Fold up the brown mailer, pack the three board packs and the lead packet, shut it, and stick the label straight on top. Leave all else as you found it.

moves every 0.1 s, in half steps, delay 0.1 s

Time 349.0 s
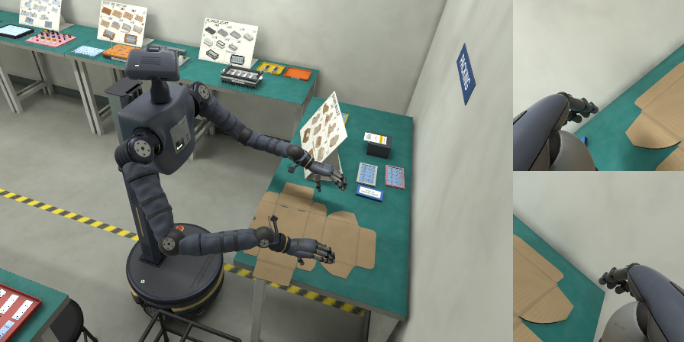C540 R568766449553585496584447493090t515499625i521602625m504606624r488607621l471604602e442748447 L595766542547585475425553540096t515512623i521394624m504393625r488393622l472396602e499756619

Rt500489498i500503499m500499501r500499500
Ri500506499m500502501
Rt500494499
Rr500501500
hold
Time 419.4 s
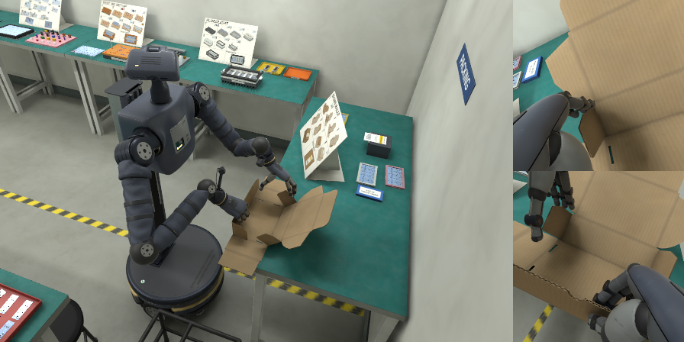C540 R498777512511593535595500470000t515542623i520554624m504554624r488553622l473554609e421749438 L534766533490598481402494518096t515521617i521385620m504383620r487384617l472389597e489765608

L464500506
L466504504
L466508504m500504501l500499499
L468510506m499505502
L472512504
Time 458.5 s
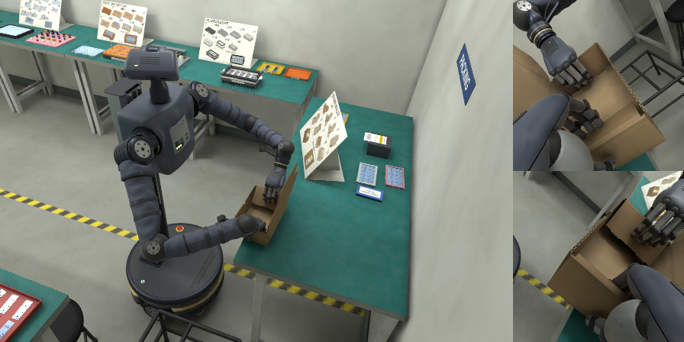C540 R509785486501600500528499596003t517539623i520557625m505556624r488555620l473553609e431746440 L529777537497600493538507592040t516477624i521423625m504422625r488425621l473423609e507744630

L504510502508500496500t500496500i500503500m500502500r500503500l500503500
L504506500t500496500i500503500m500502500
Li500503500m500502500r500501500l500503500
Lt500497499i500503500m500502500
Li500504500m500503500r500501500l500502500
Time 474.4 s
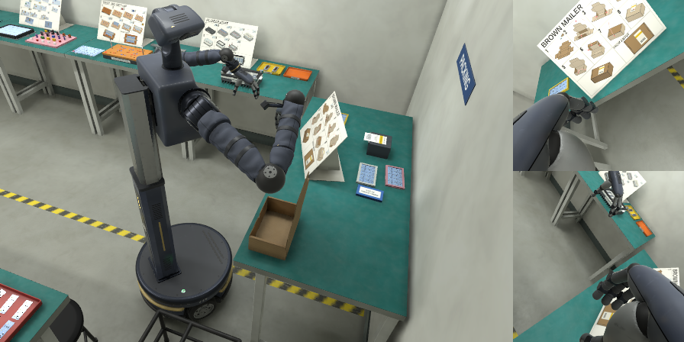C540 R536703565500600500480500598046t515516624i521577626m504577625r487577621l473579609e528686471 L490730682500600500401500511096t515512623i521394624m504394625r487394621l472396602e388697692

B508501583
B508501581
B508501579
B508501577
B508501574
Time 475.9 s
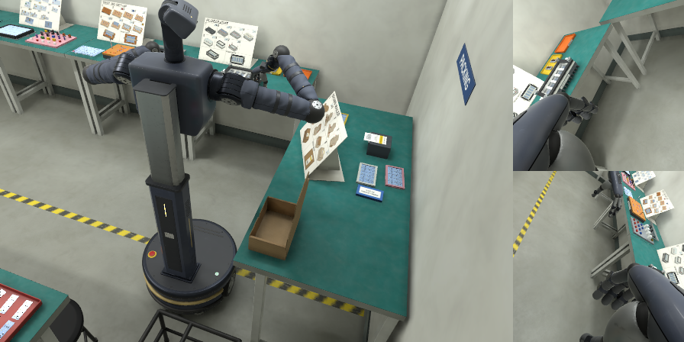C540 R511703647500600500421500561046t515516624i521577626m504577625r487577621l473579609e567686571 L400731706500600500417500444096t515512623i521394624m504394625r487394621l472396602e317697647

B502500518
L502498498 B501500512
R502500498
B503500498
B509500488
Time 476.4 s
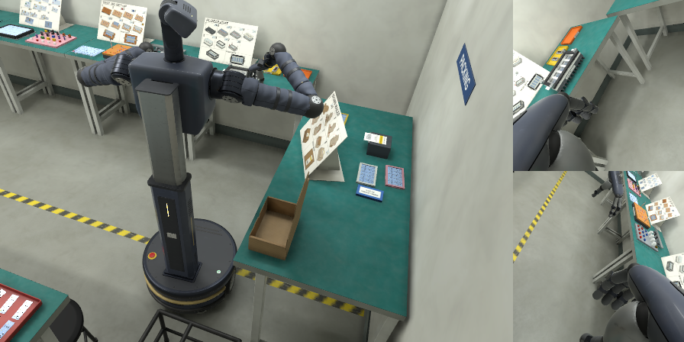C540 R509703650501600500419500558046t515516624i521577626m504577625r487577621l473579609e567686576 L396730705500600500420500440096t515512623i521394624m504394625r487394621l472396602e314698644

B517500477
L504502506 B524500466
B532499457
R504502502 L504502504 B538498447
B544498440
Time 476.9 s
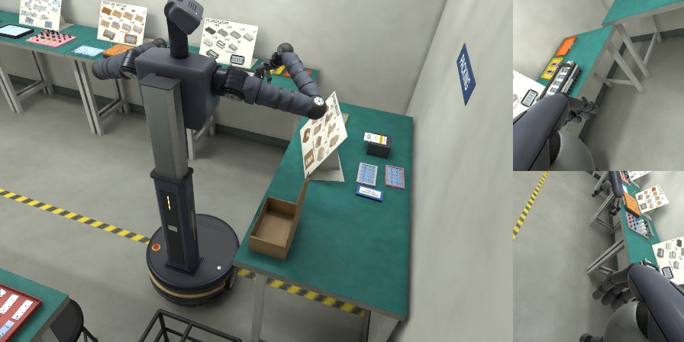C540 R522703653501600500427500568046t515516624i521577626m504577625r487577621l473579609e571685572 L417730722500600500413500451096t515512623i521394624m504394625r487394621l472396602e329698672

L504500500 B549497435
B554496429
B557496424
R504502500 B560495422
B562495420
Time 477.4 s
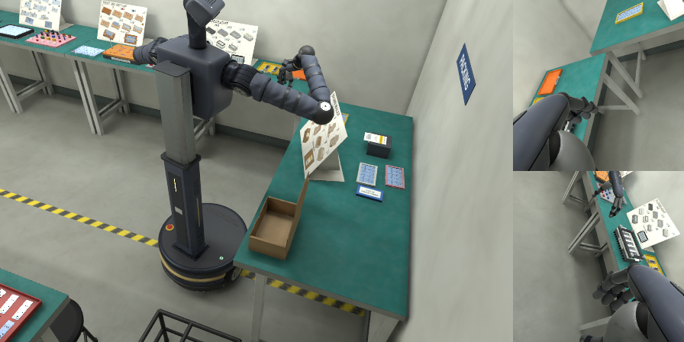C540 R548703653501600500445500583046t515516624i521577626m504577625r487577621l473579609e576685564 L463731745500600500404500473096t515512623i521394624m504394625r487394621l472396602e360698711

B562495420
L502500498 B562495421
B561495422
B559495425
B556496429
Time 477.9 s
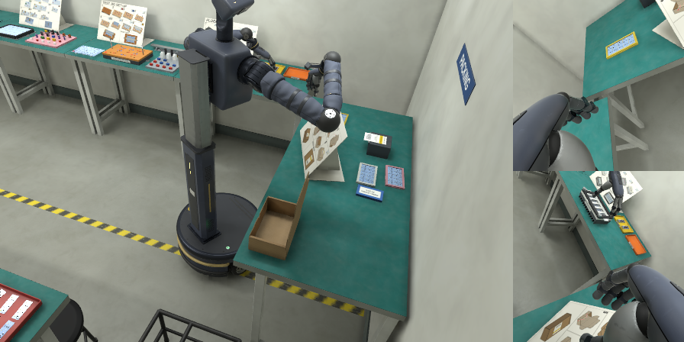C540 R580703644500600500473500596046t515516624i521577626m504577625r487577621l473579609e579685551 L527731758500600500400500503096t515512623i521394624m504394625r487394621l472396602e418698757

B552496435
B547497441
B542497448
B535498457
L496498500 B528498465
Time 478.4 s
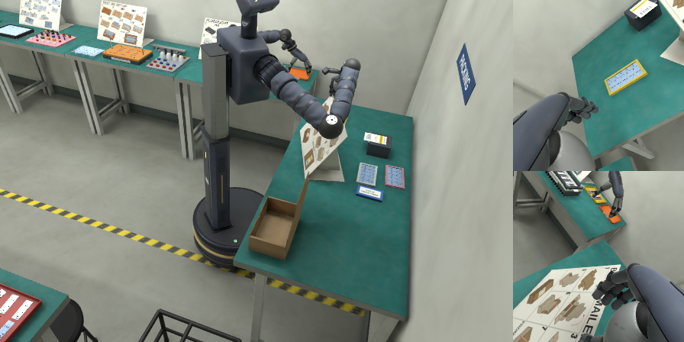C540 R604704630500600500497500600046t515516624i521577626m504577625r487577621l473579609e579685539 L580731753500600500404500528096t515512623i521394624m504394625r487394621l472396602e481698781

R496498500 B521498474
B514499483
R496498502 L494498502 B507499493
L494498502
hold
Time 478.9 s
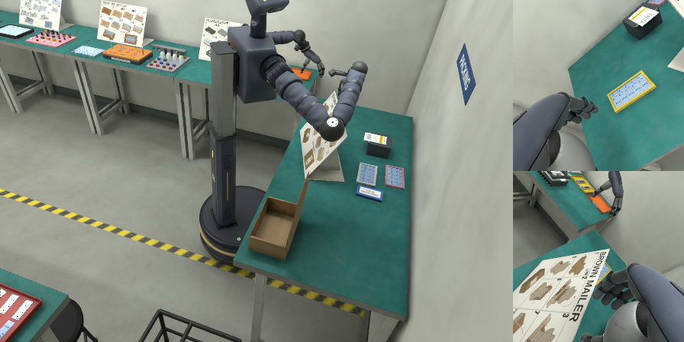C540 R609704627500600500502500600046t515516624i521577626m504577625r487577621l473579609e580686537 L592731751500600500406500533096t515512623i521394624m504394625r487394621l472396602e495698784

hold
hold
hold
hold
hold
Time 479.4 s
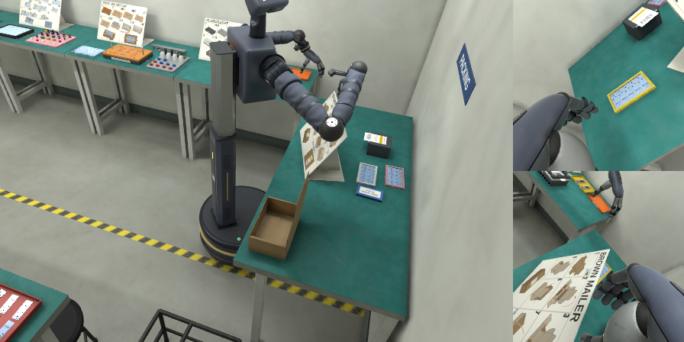C540 R609704626500600500503500600046t515516624i521577626m504577625r487577621l473579609e580686537 L592731751500600500406500533096t515512623i521394624m504394625r487394621l472396602e495698784

hold
L528526480 B500500500
L560554459
L575566451500502500500
L572566453
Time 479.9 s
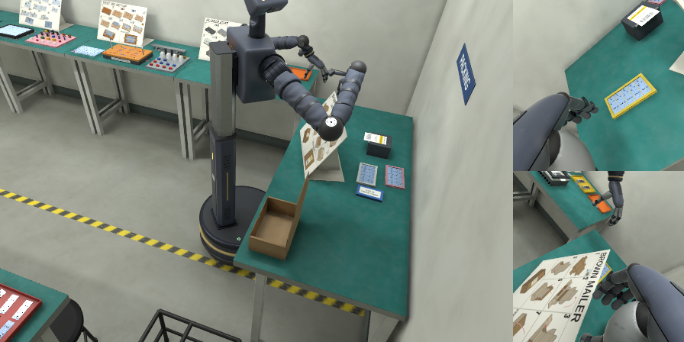C540 R609703626500600500503500600046t515516624i521577626m504577625r487577621l473579609e580686537 L600738745500600500406500534096t515512623i521394624m504394625r487394621l472396602e502703781

L568566453
L569564451
L571564451
L570564453502502498500
L570564453
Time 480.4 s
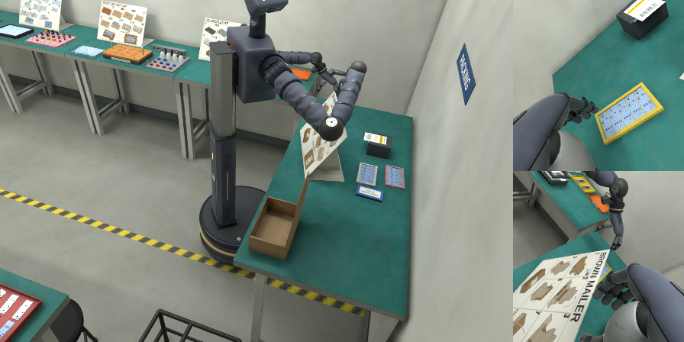C540 R609703626500600500503500600046t515516624i521577626m504577625r487577621l473579609e580686537 L621758731500600500406500535096t515512623i521394624m504394625r487394621l472396602e524717765

L570564453
L570566453
L564560457500502498500
L540536472
L514512490
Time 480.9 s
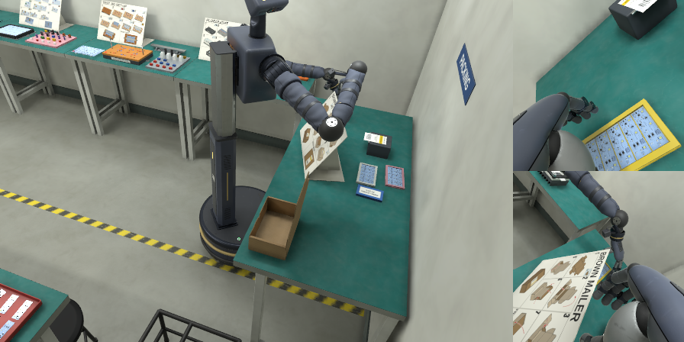C540 R609703626500600500503500600046t515516624i521577626m504577625r487577621l473579609e580686537 L637773720499600500407500536096t515512623i521394624m504394625r487394621l472396602e537720752

hold
hold
hold
hold
L504536500
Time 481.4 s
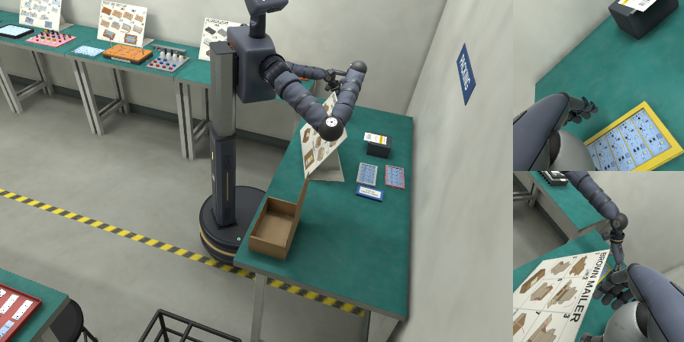C540 R609703626500600500503500600046t515516624i521577626m504577625r487577621l473579609e580686537 L638773720500600500407500536096t515512623i521394624m504394625r487394621l472396602e539721750

L506570500
L502566498
L500542498
L500520502
hold
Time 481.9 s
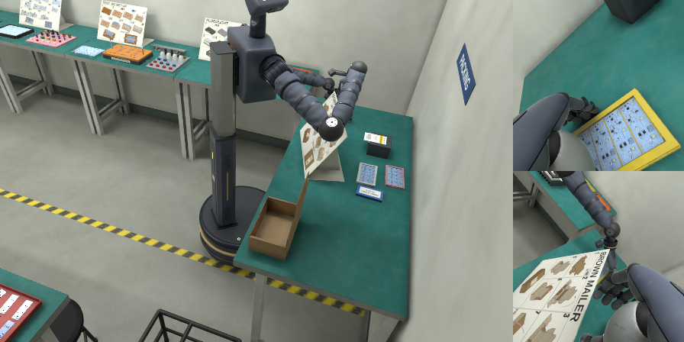C540 R609703626500600500503500600046t515516624i521577626m504577625r487577621l473579609e580686537 L638786720501600500407501536096t515512623i521394624m504394625r487394621l472396602e540723745

Lt500498501i500502501m500502500r500502500l500501501
hold
Lt500495501i500503501m500505500r500505500l500502501
L498502500t500497501i500504501m500505500
Lt500497501i500501501m500502501l500502501
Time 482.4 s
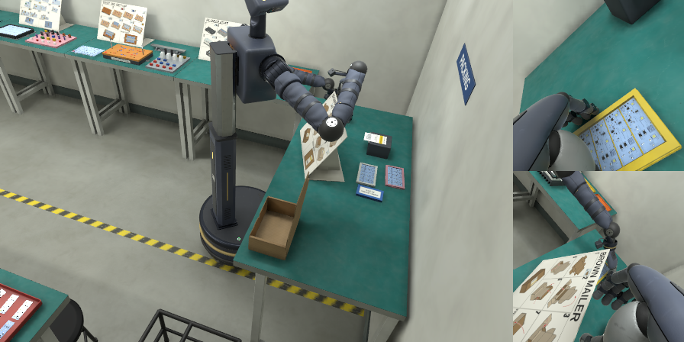C540 R609703626500600500503500600046t515516624i521577626m504577625r487577621l473579609e580686537 L638786720501600500407501536096t515508624i521398625m504396625r487398621l472398604e540724745

Lt500487502i499505501m500504501
Lt501477502i499510502m500507501r500504500l500504502
Lt501469501i499514502m500510501
Lt501471501i500514502
Lt501471500i500515502r500502500
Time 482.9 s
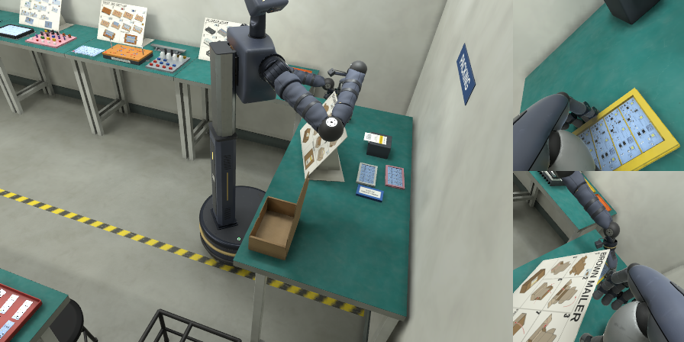C540 R609703626500600500503500600046t515516624i521577626m504577625r487577621l473579609e580686537 L638786720501600500407501536085t515502625i521402626m504402626r487403621l472402606e539724745

Lm500504500r500505501
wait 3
L500474500
L498444502500498502500
L484422510500496502500
L466416518502492504500t501486497i500505498m500507500r500503500l500505502
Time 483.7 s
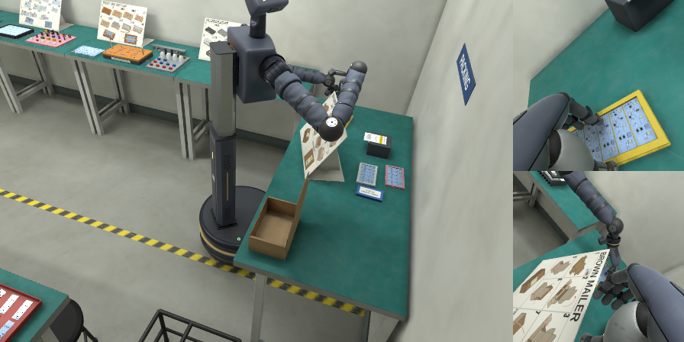C540 R609704626500600500503500600046t515516624i521577626m504577625r487577621l473579609e580686537 L637776720500600500406500535048t516475626i520420629m504405626r487407622l472402606e538722750

L458412522502490504500t499520499i501493497m500505500r500503499l500506503e471480552
L466428518500492502500i501490497l500504502e478480542
L484464510i500491498r500501500l500502501
hold
Li500499499
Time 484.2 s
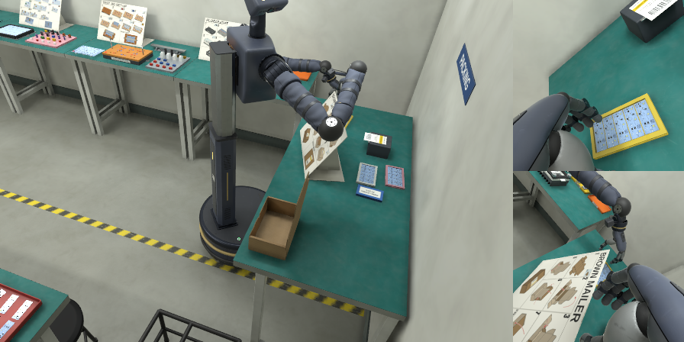C540 R609703627500600500503500600046t515516624i521577626m504577625r487577621l473579609e580686537 L630762724499600501404499529069t515495625i521411626m504410626r487410622l472408608e533719758

L504502498500502500500t500505500i500496500m500496500r500496500l500497499
L514512494500506500500i500496500
L524522488500510500500t500506500i500495500m500495500r500495500l500495498
L528526486500512498500t500505500i500495500m500495500r500495500l500496498
L530526486500512498500t500506500i500494500m500494500r500494500l500495498
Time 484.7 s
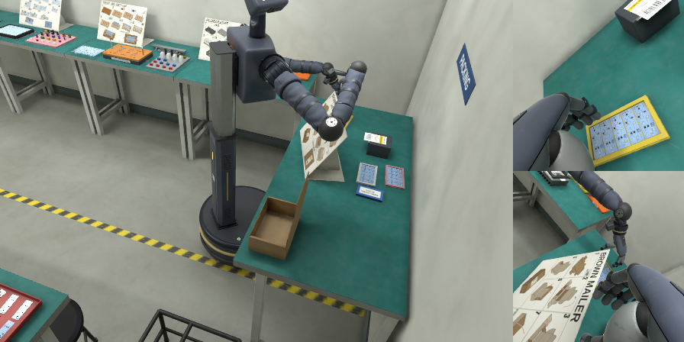C540 R609703627500600500503500600046t515516624i521577626m504577625r487577621l473579609e580686537 L634765722499600501406499535081t515501625i521406626m504405626r487405622l472404607e536719756

L530526486498512500500t500506500i500494500m500494500r500494500l500495497
L528524488498512500500t500506499i500495499m500494499r500494500l500494497
L528524488500512498500t500505499i500495499m500494500r500494500l500494497
L524534488500510498500t500504499i500496499m500495500l499494497
L516558492
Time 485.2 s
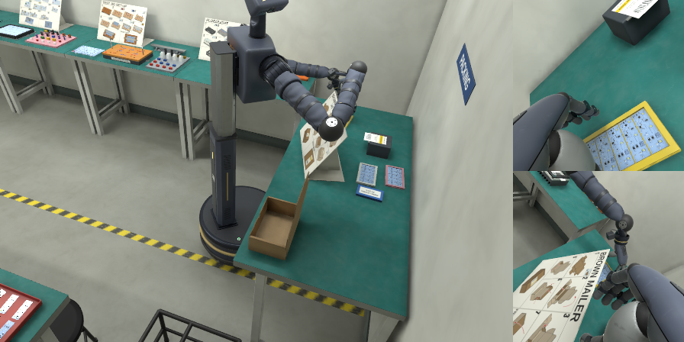C540 R609703626500600500503500600046t515516624i521577626m504577625r487577621l473579609e580686537 L642774719499600500411500546096t515511623i521397625m504394626r487394622l472397603e545718747

L508574498500502500500r500499500
L502560500
L500534500
L498516502
hold
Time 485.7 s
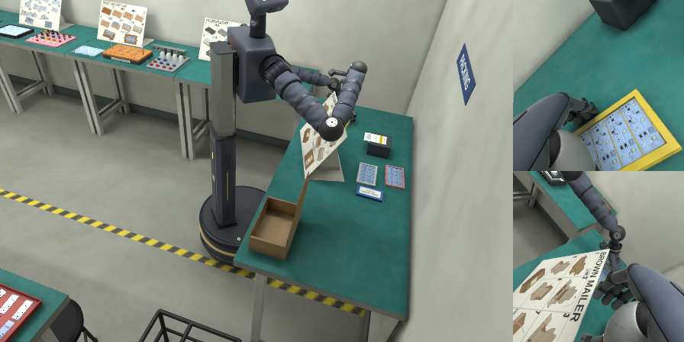C540 R609703626500600500503500600046t515516624i521577626m504577625r487577621l473579609e580686537 L644786718500600500412500547096t515512623i521394624m504394625r487393622l472395602e547720741

hold
Li500501500m500501500r500504500l500503501
Lt500493502i500503501m500503500
Lt500485504i500507502m500505501
Lt501477504i500510503m500507501
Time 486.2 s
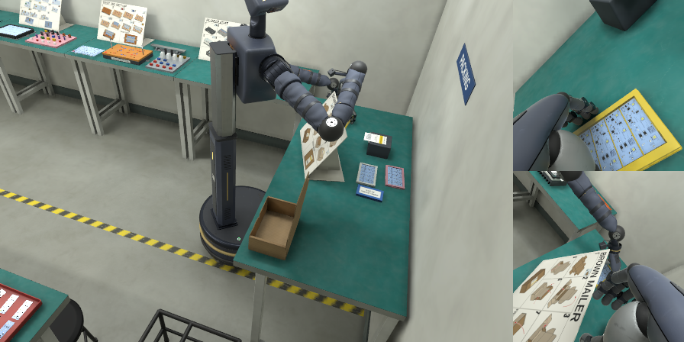C540 R609703626500600500503500600046t515516624i521577626m504577625r487577621l473579609e580686537 L644786718500600500412501547096t515508624i521396625m504394625r487397622l472398603e547720741

Lt501477503i500512503m500511501r500505500l501504503
Li500511503r500506500
Lt501482501i499514502
L498506500r500503500l500502501
Lm500504500
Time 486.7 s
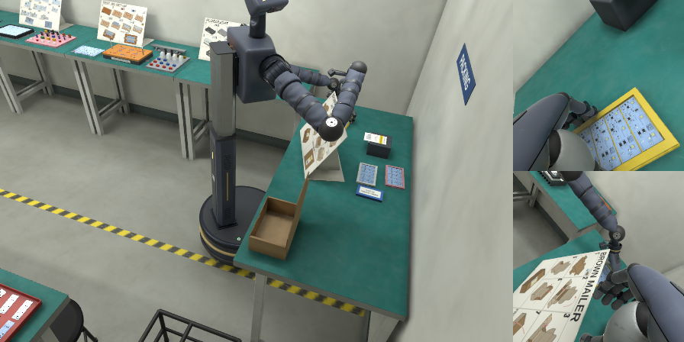C540 R609703626500600500503500600046t515516624i521577626m504577625r487577621l473579609e580686537 L644786718500600500412501547086t515501626i521401626m504400626r487401622l473403606e547720741

Lt500479502i500511502
hold
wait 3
L496500502
L496490502
L496470502
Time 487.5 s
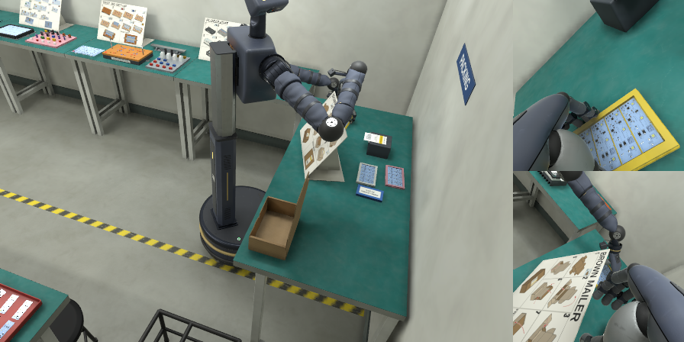C540 R609703626500600500503500600046t515516624i521577626m504577625r487577621l473579609e580686537 L644785718500600500411500546085t514501626i521401626m504401625r487401622l472403606e547720741

L494448504t502480502r500503500
L480430510500494502500t501484501i500506501m500504500r500503500
L464418520500488502500t501495499i500498499m500503500r500503500l500501500
L452414524502488502500i500497499m500503500r500503500
L460432520502490502500t499519497i500488497m500505500r500505500l500505502
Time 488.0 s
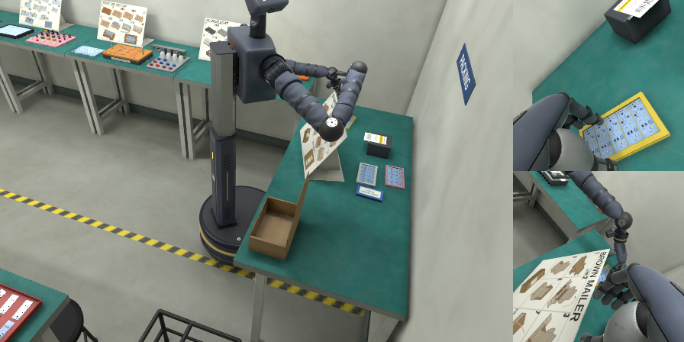C540 R609703626500600500503500600046t515516624i521577626m504577625r487577621l473579609e580686537 L637766722499600501409499541054t516480627i520416629m504406625r487406622l473406607e539718753

L480466510500494502500t499519497i501491496
Lt500513498
Lt500501499i500500497
Lt500494500i500495500m500502500
Lt500500499i500496500m500501500
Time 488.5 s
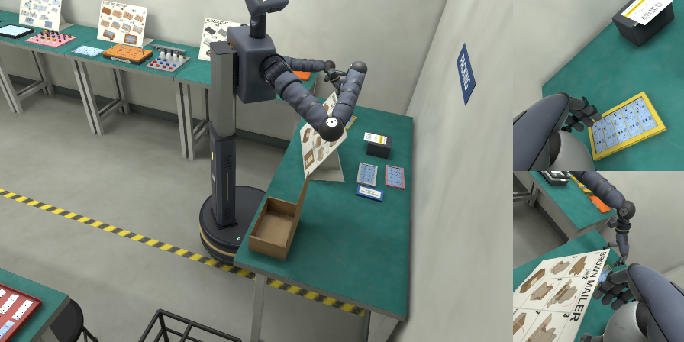C540 R609704626500600500503500600046t515516624i521577626m504577625r487577621l473579609e580686537 L634762723498600501408498538071t515495625i521407626m504411625r487410622l473410609e537717756

Lt500498500i500504500
L508508496498502500500t500500501l500498499
L522518488498506502500t500501501i500503500m500498500r500499500l500497499
L530524484496508502500t500509500i500493500m500492500r500493500l499493497
L530524484496508500500t500505499i500497500m500497500r500497500l499495498
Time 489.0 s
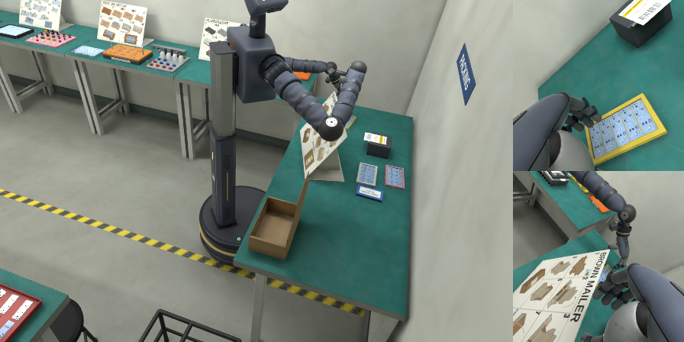C540 R609703626500600500503500600046t515516624i521577626m504577625r487577621l473579609e580686537 L638765721497600499409498542074t515497625i521408626m504408626r487407622l473408608e541717752

L528526486496506500500t500510499i500491500m500491500r500491500l500493497
L528524486496506502500t500505500i500495500m500497500r500497500l499494498
L528524486496508502500t500510499i500491499m500489500r500492500l499490495
L530526486496508500500t500502500i500498500m500497500r500497500l499496498
L522546488498506500500t500505499i500495499m500494500r500493500l500495497
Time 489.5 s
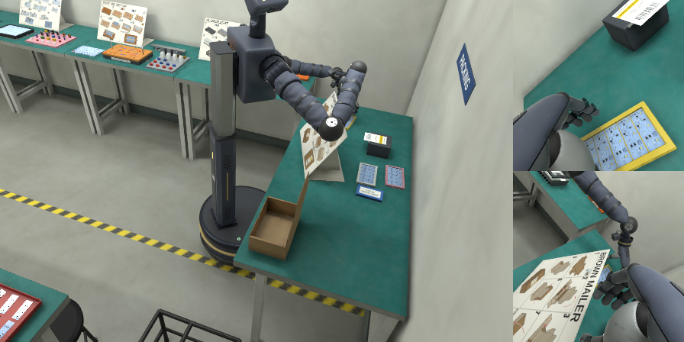C540 R609703627500600500503500600046t515516624i521577626m504577625r487577621l473579609e580686537 L645771717496600495412498547096t515509624i521398625m504398626r487398622l472399604e548716745

L510572494
L502570498
L500550500
L500526500
L498510500500500500500t500497501i500502501m500501500r500502500l500499499
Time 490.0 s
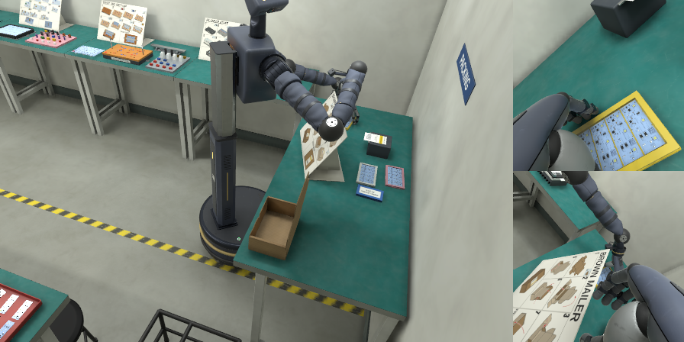C540 R609703626500600500503500600046t515516624i521577626m504577625r487577621l473579609e580686537 L648785716496600495413499549096t515512623i521396625m505395626r487393622l472396602e554716734

Lt500494502r500503500l500502501
Lt500490502i500504501m500502500r500503500
Lt501500500i500499500m500502500l500503502
Lt500503499
Lt500502500i500501500r500503500l500499500
